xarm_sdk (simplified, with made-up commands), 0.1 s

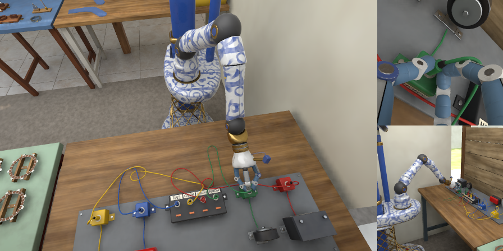R 719 196 77, 84 15 -52, 25 -96 13, 7, tips 0 -15 145, 6 8 142, -4 8 144. Base. Camera 836 -33 764, -52 2 -85, 7 100 -2
arm.set_servo_cartesian([719.3, 196.5, 77.3, 166.2, -57.8, 26.3])
arm.set_gripper_position(41)
arm.move_thumb(0.0, -15.1, 145.1)
arm.move_index(6.4, 7.9, 141.7)
arm.move_middle(-4.3, 7.9, 144.4)
base.move(0.0, 0.0, 0.0)

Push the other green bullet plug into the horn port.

arm.set_servo_cartesian([718.2, 195.5, 78.0, 165.9, -57.4, 26.5])
arm.set_gripper_position(128)
arm.move_thumb(0.0, -21.2, 146.2)
arm.move_index(18.0, 10.9, 146.2)
arm.move_middle(-17.4, 11.4, 145.9)
base.move(-0.1, 0.1, 0.0)
